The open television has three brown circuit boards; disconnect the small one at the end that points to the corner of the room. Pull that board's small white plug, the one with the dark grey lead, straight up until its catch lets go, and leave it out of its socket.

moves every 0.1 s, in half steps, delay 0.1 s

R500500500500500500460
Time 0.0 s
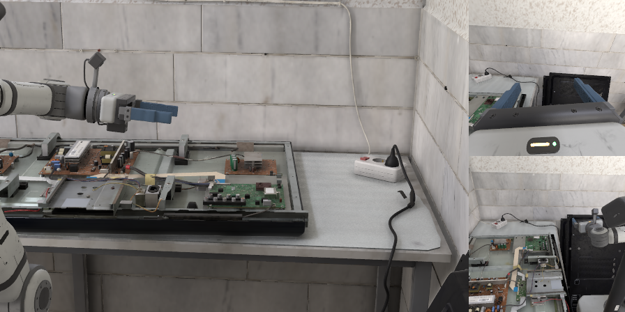C517 R475593608599510497499486401110e397575520

R503504514500494500460
R508510535499486499460
R516518565497476497460
R522526593494468497460
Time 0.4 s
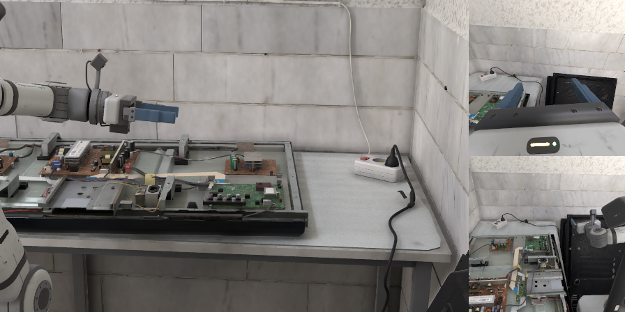C517 R477595613599509504505486401095e397575521

R524530608494464500460
R526532615494462503460
R526532615495462506460
R526532615493462507465
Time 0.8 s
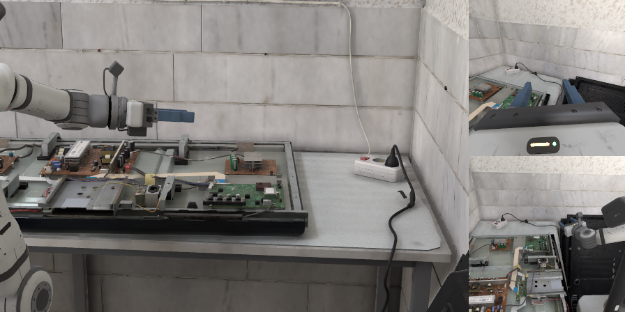C517 R483602639594511531533481407054e397569536

R526530615493464510500
R526530615495464511500
R525530617495464511500
R523532615493464513500
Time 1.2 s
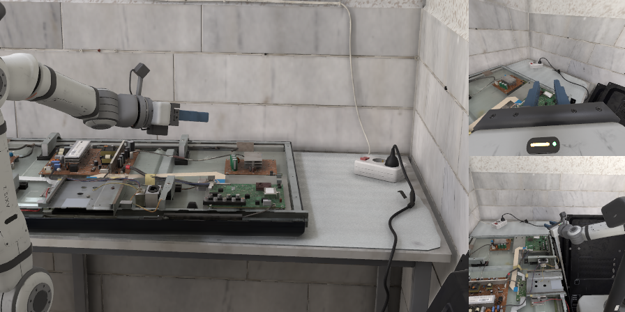C517 R487608660584519551554481418028e401567548

R522532614493466516500
R523532613493466516500
R520532613493464516500
R520534610491464516500
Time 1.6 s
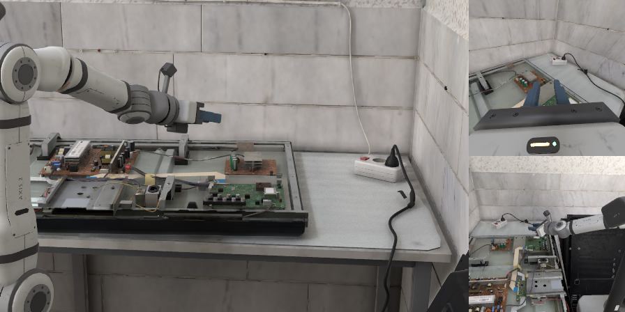C517 R492614684567530568574483435028e409566566

R520534607489466517500
R517532604489466517500
R514532601488466516500
R511532596485466516500
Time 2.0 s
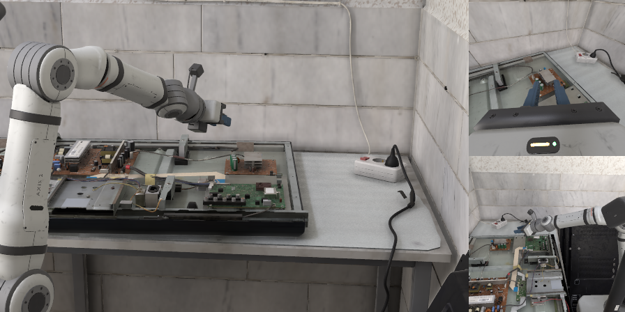C517 R496622706544543579589489456028e420569583

R510536589483466515500
R509538580482466513500
R508540573481468512500
R505542565478470512500
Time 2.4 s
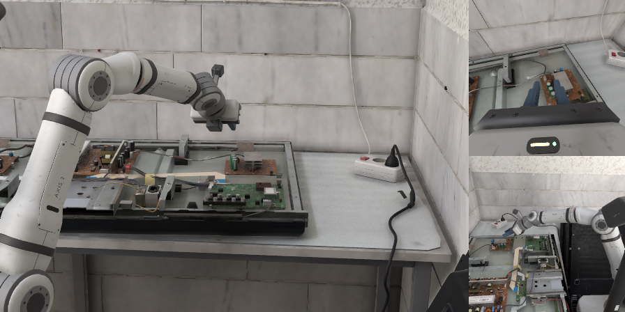C517 R498630724519557580598495480028e433578600

R501540548479474511500
R500532533482480508500
R498520517487488505500
R499512510493494502500
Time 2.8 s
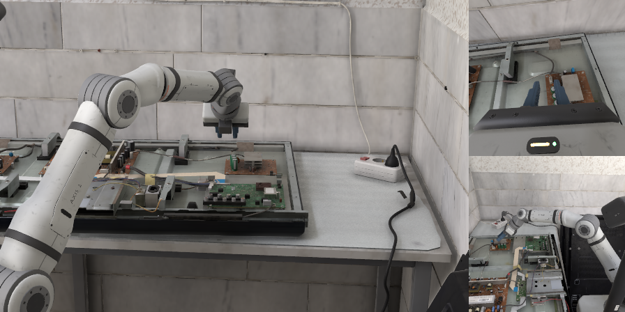C517 R499638733502569572600500497028e443589614

R499506504497496500500
hold
hold
hold
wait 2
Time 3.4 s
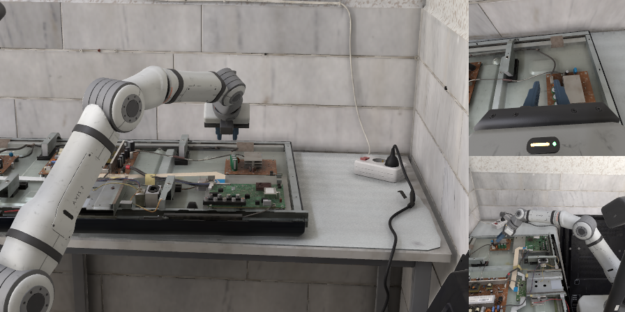C517 R498639734500571571600500500028e445592617

hold
R506514514500500500491
R512532528
R514550538500502500500
R511552538
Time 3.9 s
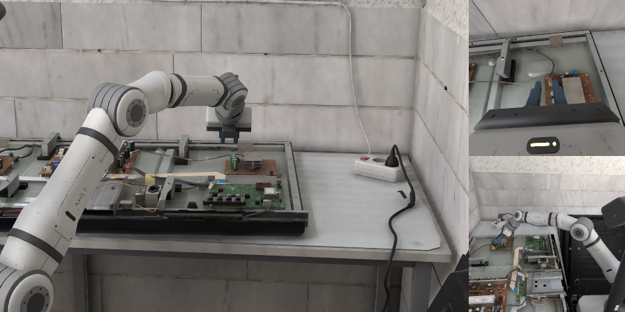C517 R500644738500571570600500500019e447595619

R508546532
R505536524
R500522514
R500514508
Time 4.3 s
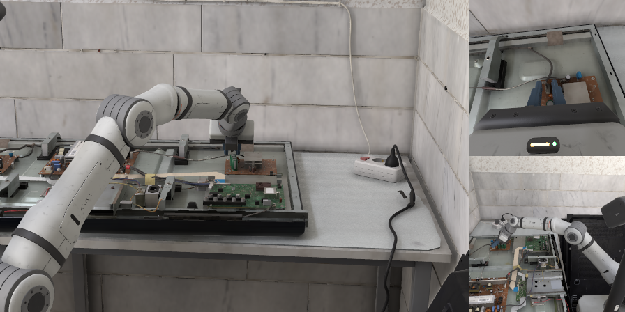C517 R501653744501571571600500499019e449603626

R502510504
hold
hold
R500500500
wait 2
R500500500500500500481
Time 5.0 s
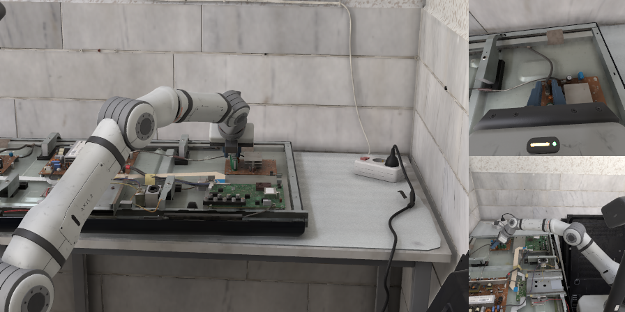C517 R502655745501571571600500499019e450603627

hold
hold
hold
hold
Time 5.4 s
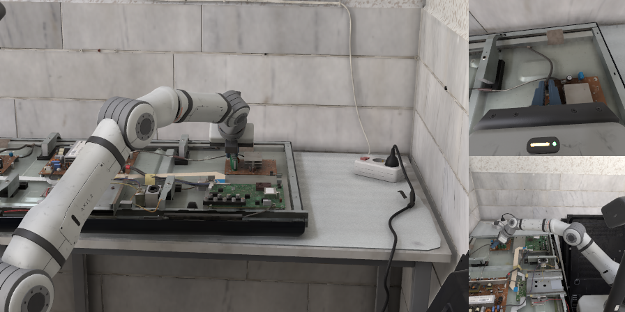C517 R502655745501571571600500499007e450604627

hold
R500496500
R500490500
R500484500
R500476500
R500468500
R499480499
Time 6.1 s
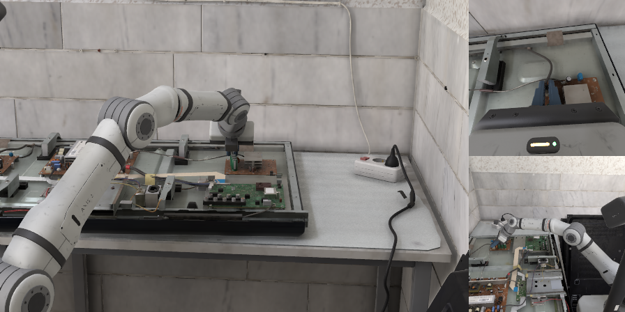C517 R502652745501571571600500499007e450603627

R500484500
R500482500
R500488500
hold
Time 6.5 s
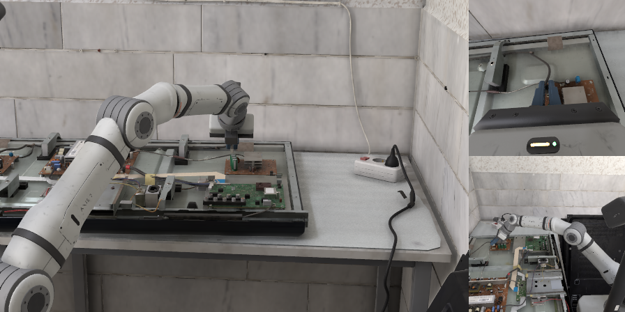C517 R502648745501571571600500499007e449603626

hold
hold
R483500498497500500500
R466502498494500500500
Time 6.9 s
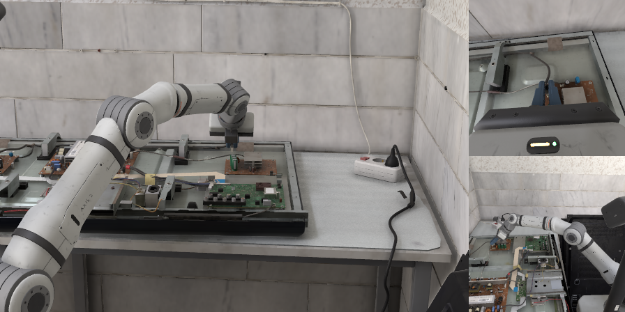C517 R501648745501571571600500499007e449603626

R455514498489500500500
R455530498486500500500
R469540498
R483540498
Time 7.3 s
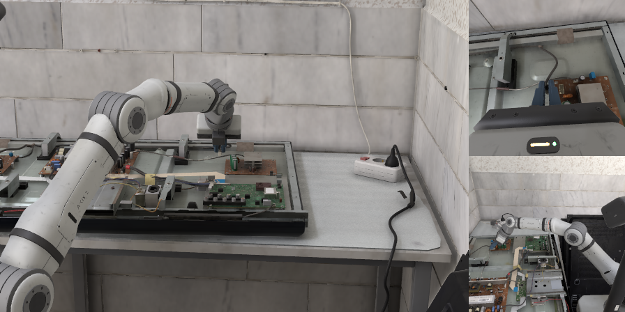C517 R493652745501576565600500499007e445601627

R494532497
R497522500
R500512500
R500508500
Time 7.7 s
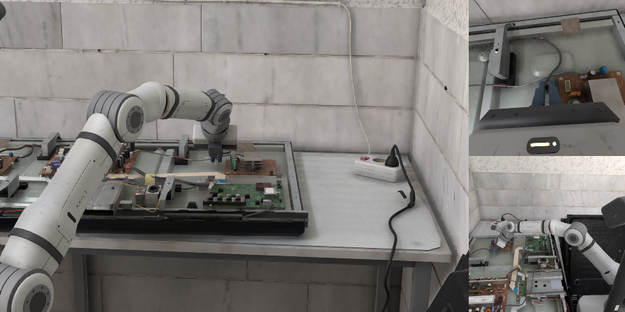C517 R491658744501576565600500499007e444600627

hold
hold
R500500500497500500500
hold
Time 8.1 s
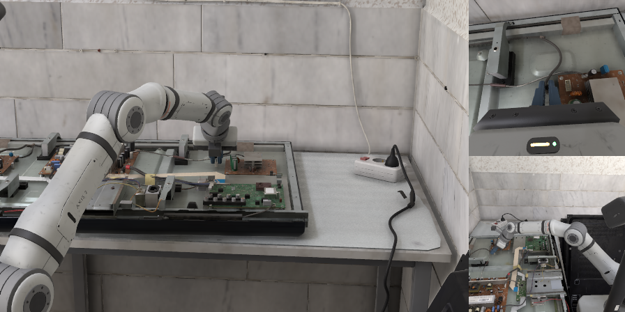C517 R491659744501576565600500499007e444600627

hold
R500500500500500500510
hold
hold
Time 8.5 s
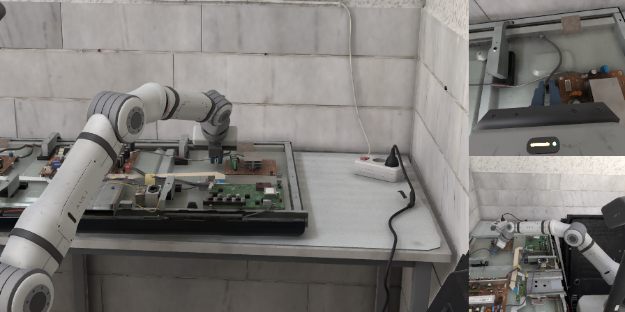C517 R491659744501577564600500499013e444601627

hold
R500496500
R500484497
R500466492
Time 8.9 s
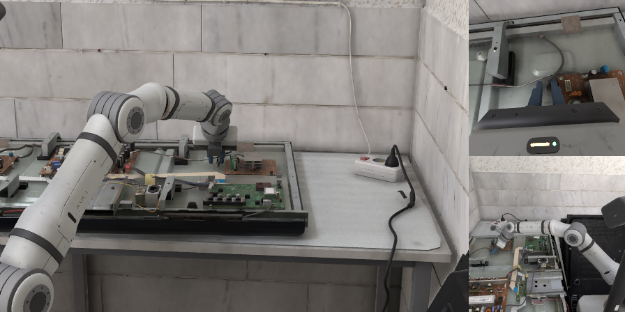C517 R491658744501577564600500499017e444601627

R499442480503500500500
R499422469506500500533
R503410456507500501500
R504412449508500500540
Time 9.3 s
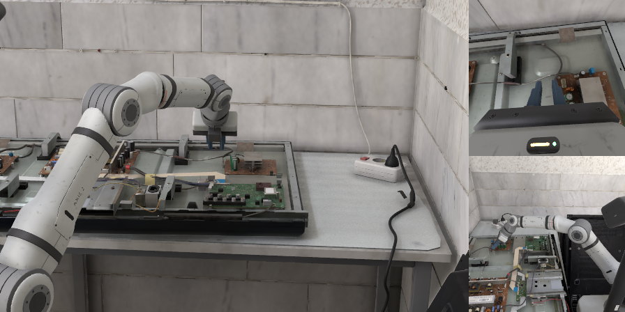C517 R491645739501575566600500499024e443596623

R506424447508500500500
R507438452508500500500
R505460466
R504478479
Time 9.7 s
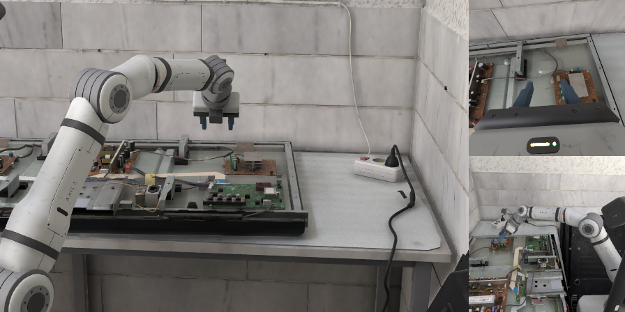C517 R493630729501571571600500499059e440586612

hold
R501496499
hold
hold
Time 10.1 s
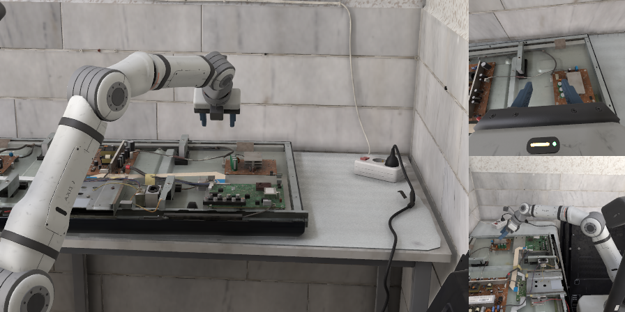C517 R493629727501571571600500499060e439585610

hold
hold
hold
hold
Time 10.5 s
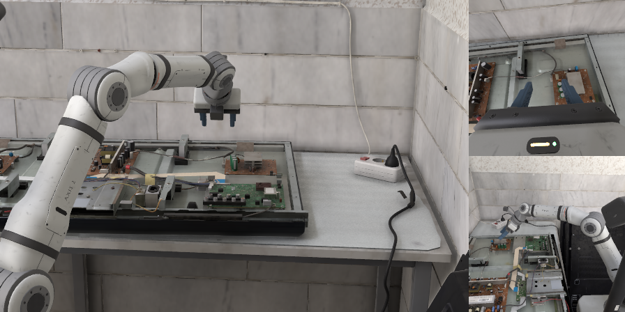C517 R493629727501571570600500499060e439585610

hold
hold
hold
hold
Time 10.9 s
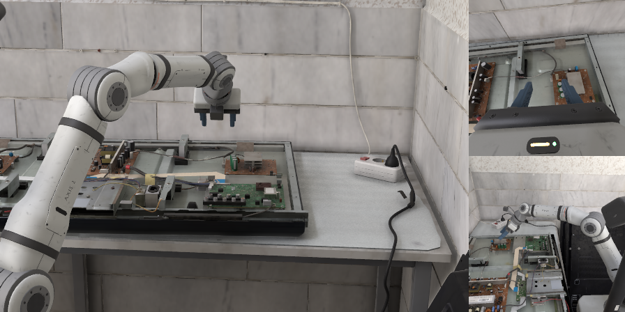C517 R493629727501571570600500499060e439585610

done
